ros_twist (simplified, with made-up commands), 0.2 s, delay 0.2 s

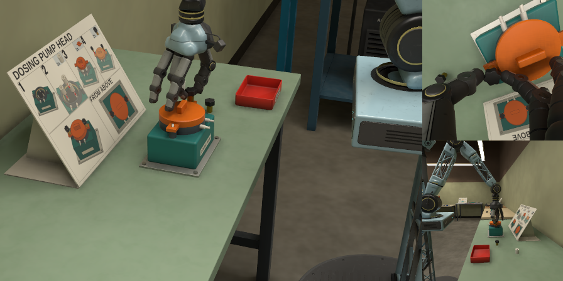R 572 53 148, 0 0 -100, 55 83 0, 26, tips 0 -26 175, 30 98 176, 0 23 178, -30 94 176. Camera 248 1566 856, 15 -86 -48, -98 -19 3

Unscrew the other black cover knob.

twist: {linear: {x: 0.000, y: 0.000, z: 0.000}, angular: {x: 0.00, y: 0.00, z: 0.00}}
gripper: {position: 0.034}
thumb: {thumb_x: 0.000, thumb_y: -0.016, thumb_z: 0.000}
index: {index_x: 0.000, index_y: 0.000, index_z: 0.000}
middle: {middle_x: 0.000, middle_y: 0.018, middle_z: 0.000}
ring: {ring_x: 0.000, ring_y: 0.000, ring_z: 0.000}
